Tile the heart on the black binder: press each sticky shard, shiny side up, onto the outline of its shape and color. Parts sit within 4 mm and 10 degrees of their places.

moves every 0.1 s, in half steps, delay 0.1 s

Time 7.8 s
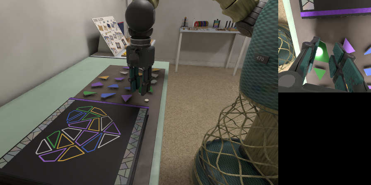C530 R501563368501600500418501557032e534441465

R397488456500584500500e491506428
R397488454500586502500e492508424
R399490455500586502500e490512420
R399496455500586502500e489520418
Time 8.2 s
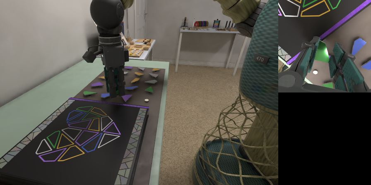C530 R479560359501600500467500594032e532442451

R405504457500580502500e488528420
R416506463500570502500e489530428
R439508474500552502500e491526446
R462510483500532502500e494520465
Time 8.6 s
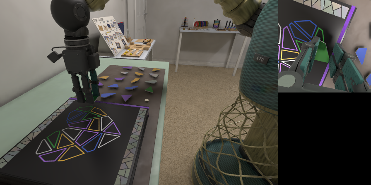C530 R459561350501600500522500597032e529448434

R483512494500514502500e496512483
R494510499e497506496
R500506500e498502500
R502504500e500502500
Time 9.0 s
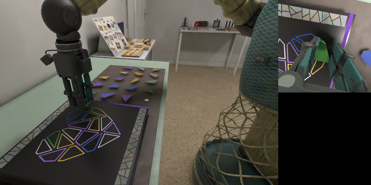C530 R456563349500600500532500595032e528452429

R502502500
hold
hold
hold
R500510498
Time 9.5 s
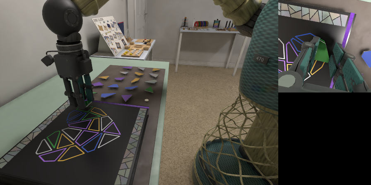C530 R456563349500600500531500595032e528452429

R503520496500502500500
R503520496
R502514498500500500510
R502506500500500500507
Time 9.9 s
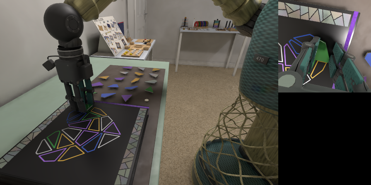C530 R456567348500600500532500595032e527453428

hold
hold
hold
R500490500
R499480504502500502500
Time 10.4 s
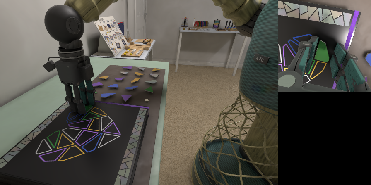C530 R456567349500600500532500595039e527453428

R493482521513500512500
R487490539522500519500e524466473
R490500529516500514500e515480480
R497510510
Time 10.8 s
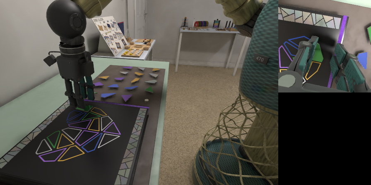C530 R455564353493599508533495594039e530448425

R500518502
R500520500
R502520500
R502520502
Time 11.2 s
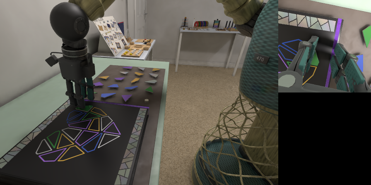C530 R454566354490599509533494594039e531448424

hold
hold
R502492502
R505470507504498499509
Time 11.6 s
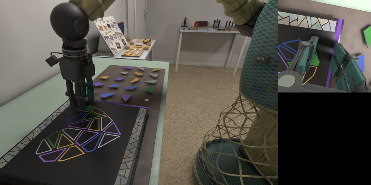C530 R454566354491599508533495594039e530448425

R516464520499494496500
R533476541491490491500
R550492569488486486500e498480609
R561496589488482486500
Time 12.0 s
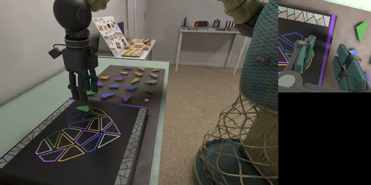C530 R458560359494600506529496596049e532443432

R570496598493478491500
R572496598497478496500e528464607
R572498596500478498500e531468601
R570500600500478498500e536472597
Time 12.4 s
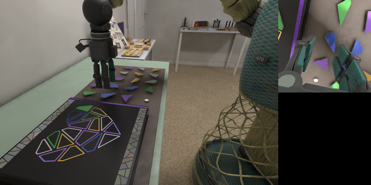C530 R472560378499600500514501599049e536437457

R570502600500480498500e540474594
R570502598502480498500e542478594
R570502598502478498500e544482593
R570506598500478498500e546486595
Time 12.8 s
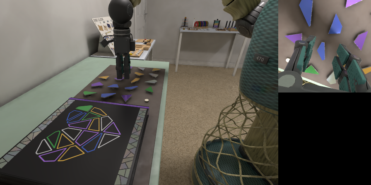C530 R487560400500600500498500600049e544431477

R572506598500478498500e550492595
R570506598502478500500e554496596
R570508600502480500500e558500596
R570510600502480498500e560504597
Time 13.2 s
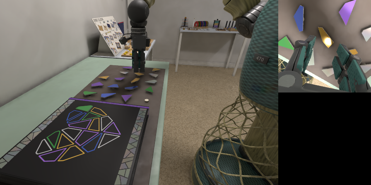C530 R502562421500600499482501598049e556429498

R570512598502478498500e564510595
R568512596502478498500e568514594
R565512591502480498500e569518590
R558512580502484498500
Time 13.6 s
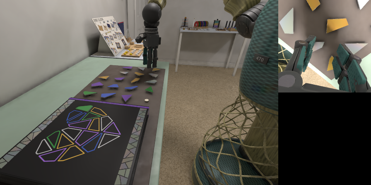C530 R517564442500600499467500594049e570431519

R543512558502488500500
R526510536502492500500
R512504518
hold
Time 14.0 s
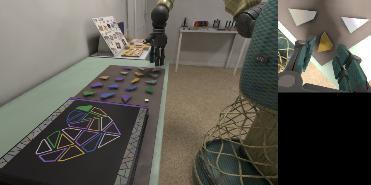C530 R526566455499600500458500591049e581434532

R500500500500500498500
hold
hold
R498526498e478510495
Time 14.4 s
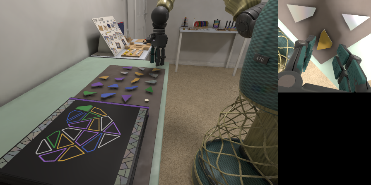C530 R527567456500600500457501590049e581434533

R498550498500498500500e461516487
R498548498e466514485
R500526498e481508491
R502508498e492504497
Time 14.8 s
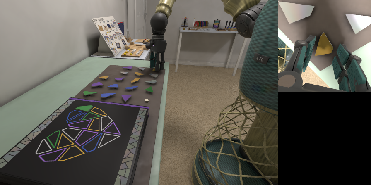C530 R526574456501600500457501590049e575437531

Re498502500
hold
R500500500
R500500500
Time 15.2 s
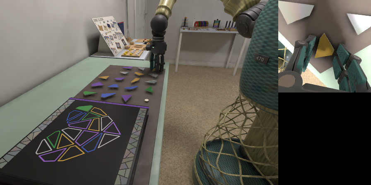C530 R527576455501600500457501590049e574437530

R500504500
R500506500
R500508498
R500508498
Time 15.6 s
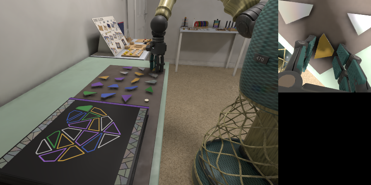C530 R526577456501600500457501590049e574437530

R500508498
R500500500
hold
hold
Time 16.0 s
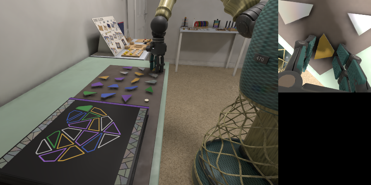C530 R526577456500600500457500590049e573437529

R500500498
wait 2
R500492498
R500484498500500500481
hold
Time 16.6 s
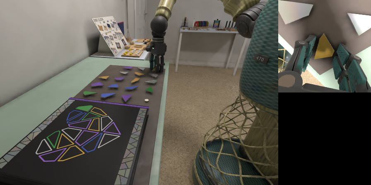C530 R526577455500600500457500590049e574437530

R500496500
R500500500
R500494500
R500466500
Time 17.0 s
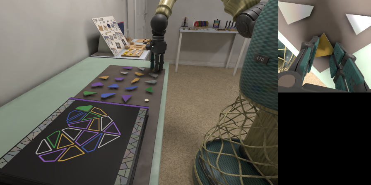C530 R526575455500600500457500590034e575436530

R500442498e538484515
R502454498e529490512
Re510498503
hold
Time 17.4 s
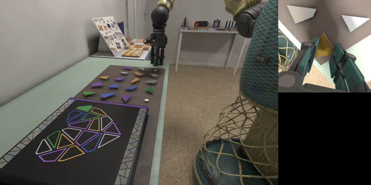C530 R527566455500600500457500590034e581434532

hold
R489484474
R477472445e469480458
R465480413502500500500e441478428
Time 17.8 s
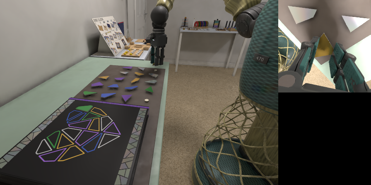C530 R526565454500600499457501590034e580433531

R456494391e421482407
R451500381e417488396
R451496379e424494399
R451494379e432498400
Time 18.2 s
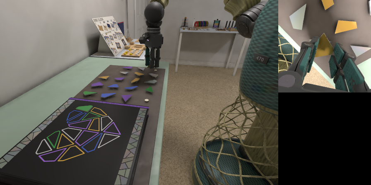C530 R518563435501600501457499590034e564429511

R451492381e440502403
R451492381e444506404
R451492381e448510404
R451494381e452514405
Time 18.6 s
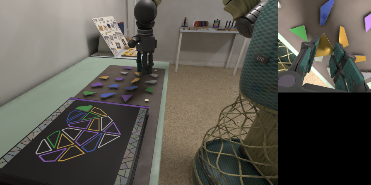C530 R506561406501600501457499590034e550429488

R451494381e456518406
R449496380e460522404
R449496380498500502500e462526404
R451496381e466530405
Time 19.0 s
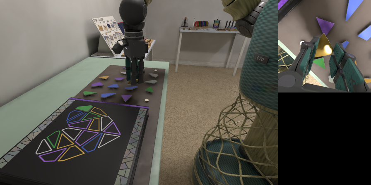C530 R496560381501600501457499590034e540433467

R451496383e468534405
R449500382e470538403
R449500382e474542402
R449500380e479548400
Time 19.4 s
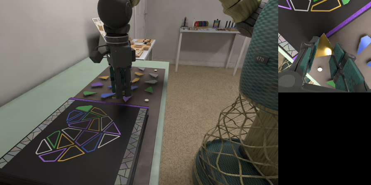C530 R485560355501600501457500590034e533440446

R449502380e481554399
R449502382e485558397
R451504385e489562398
R453504393
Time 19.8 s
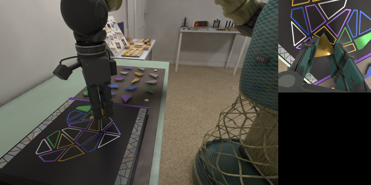C530 R475560329501600501457500590034e528452423

R458504406
R469506431
R479506457
R486508482
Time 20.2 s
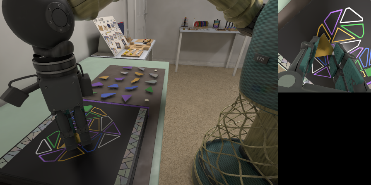C530 R467561308501600501457500590034e528465404

R492508497
R498506502
R500502502
R500502500
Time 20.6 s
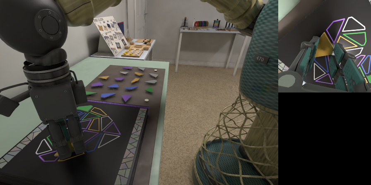C530 R465563306500600500457500590034e528468401

hold
hold
hold
R500508502
R499518504
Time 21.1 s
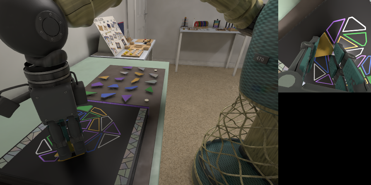C530 R465563306500600500457500590034e528468401

R501520504
R502514502500502500510
R500506500500502500508
Re496508503
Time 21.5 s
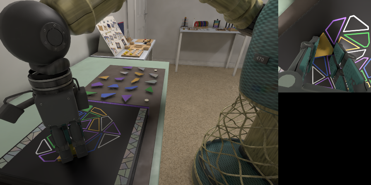C530 R465567307500600500457500590038e528469401

hold
R502498500
R502488500
R496480499500500502500
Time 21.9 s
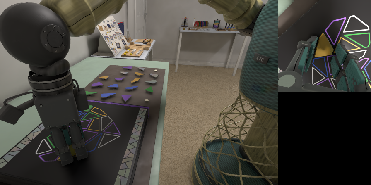C530 R465567307500600500458500591042e527470402

R465482506502500516500
R442492511503500527500
R457502506501500520500
R483510504
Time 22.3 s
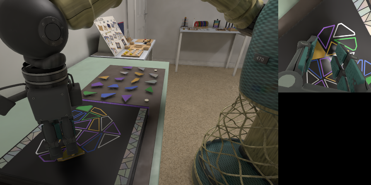C530 R458564308490599501458495591042e529467400

R498516502
R500520500
hold
R500518500
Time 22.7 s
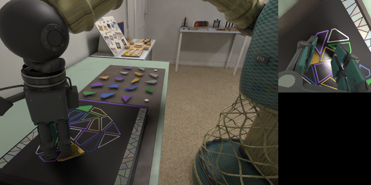C530 R456566308486599501458494591042e529467400

hold
R500518502
R500514502
R500492502
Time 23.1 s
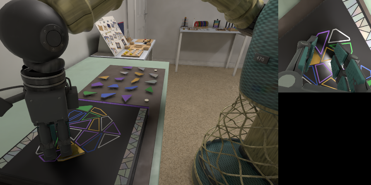C530 R456566308487599500458495591042e529468400

R501468506502498502495e503480508
R509464523501494496500e496478532
R520476551500490486500e487480555
R530492583500486482500e481474582
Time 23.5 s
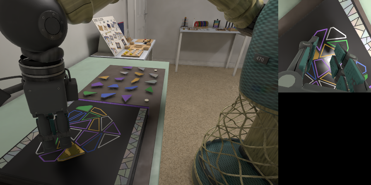C530 R457561310488599500456494590038e529465403

R537496604500482482500e482466607
R544494615500480488500e491458614
R543496617501480494500e499456615
R544500615502478498500e506458612
